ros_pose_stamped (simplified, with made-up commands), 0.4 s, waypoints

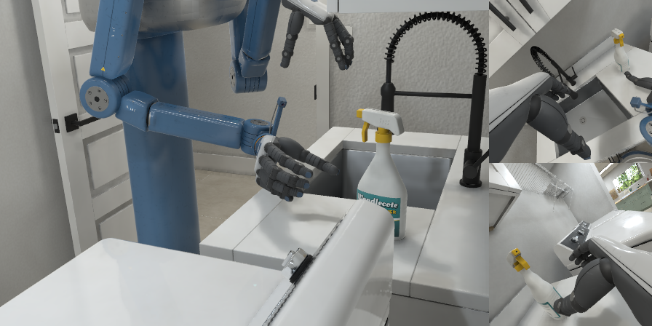R 532 -355 125, 95 -20 -25, -15 -97 21, 110, tips 21 0 176, 30 132 178, 6 132 178, -18 133 173, -38 129 154. L 416 -30 311, 0 0 -100, -100 0 0, 136, tips 21 15 175, 30 -148 177, 6 -149 178, -18 -150 173, -40 -147 146. Camera 892 -1422 537, -42 85 -32, 90 43 -5
right_pose: {position: {x: 0.5325, y: -0.3548, z: 0.1246}, orientation: {x: 0.791, y: 0.004, z: 0.598, w: 0.131}}
right_gripper: {position: 0.1104}
right_thumb: {thumb_x: 0.0214, thumb_y: 0.0004, thumb_z: 0.1763}
right_index: {index_x: 0.0296, index_y: 0.1321, index_z: 0.1783}
right_middle: {middle_x: 0.0057, middle_y: 0.1321, middle_z: 0.1779}
right_ring: {ring_x: -0.0177, ring_y: 0.1329, ring_z: 0.1727}
right_little: {little_x: -0.0381, little_y: 0.1293, little_z: 0.1540}
left_pose: {position: {x: 0.4162, y: -0.0303, z: 0.3111}, orientation: {x: -0.707, y: 0.707, z: 0.001, w: 0.000}}
left_gripper: {position: 0.1363}
left_thumb: {thumb_x: 0.0213, thumb_y: 0.0154, thumb_z: 0.1753}
left_index: {index_x: 0.0299, index_y: -0.1485, index_z: 0.1770}
left_middle: {middle_x: 0.0056, middle_y: -0.1490, middle_z: 0.1779}
left_ring: {ring_x: -0.0178, ring_y: -0.1500, ring_z: 0.1726}
left_little: {little_x: -0.0399, little_y: -0.1470, little_z: 0.1459}

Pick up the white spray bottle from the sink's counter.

right_pose: {position: {x: 0.5483, y: -0.3271, z: 0.1111}, orientation: {x: 0.808, y: -0.099, z: 0.576, w: 0.076}}
right_gripper: {position: 0.1103}
right_thumb: {thumb_x: 0.0215, thumb_y: 0.0004, thumb_z: 0.1762}
right_middle: {middle_x: 0.0057, middle_y: 0.1324, middle_z: 0.1779}
right_ring: {ring_x: -0.0177, ring_y: 0.1328, ring_z: 0.1727}
right_little: {little_x: -0.0393, little_y: 0.1344, little_z: 0.1518}
left_pose: {position: {x: 0.4164, y: -0.0300, z: 0.3110}, orientation: {x: -0.707, y: 0.707, z: 0.001, w: 0.000}}
